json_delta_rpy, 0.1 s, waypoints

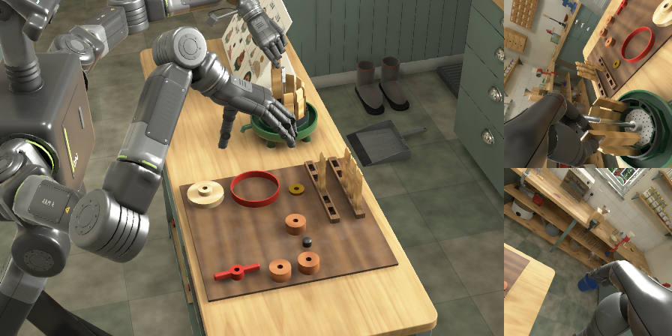R 457 -203 514, 7 -6 -100, 99 9 7, 96, tips 15 -12 123, 21 106 124, 4 106 125, -13 107 122, -28 104 102. L 477 569 207, 40 8 -91, -36 93 -8, 0, tips 16 -36 124, 17 -54 125, 6 -45 62, -10 -43 56, -22 -42 51. Base. Camera 524 -1361 1357, -5 79 -62, 100 4 -4

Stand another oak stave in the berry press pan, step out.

{"right": {"position": {"x": 1.0, "y": -0.8, "z": -0.4}, "rotation": {"roll": 0.2, "pitch": -0.2, "yaw": -0.3}, "thumb": {"thumb_x": -0.1, "thumb_y": 0.0, "thumb_z": 0.0}}, "left": {"position": {"x": 7.8, "y": 8.8, "z": -22.5}, "rotation": {"roll": 0.4, "pitch": 0.1, "yaw": -3.1}, "thumb": {"thumb_x": 2.7, "thumb_y": -11.0, "thumb_z": -3.1}, "index": {"index_x": 2.0, "index_y": 10.2, "index_z": -4.2}, "middle": {"middle_x": 0.0, "middle_y": 0.0, "middle_z": -0.2}, "ring": {"ring_x": -0.1, "ring_y": -0.6, "ring_z": 0.0}, "little": {"little_x": 0.6, "little_y": 0.4, "little_z": 0.2}}, "base": {"forward": 0.2, "left": -0.7, "turn_left": 0.0}}
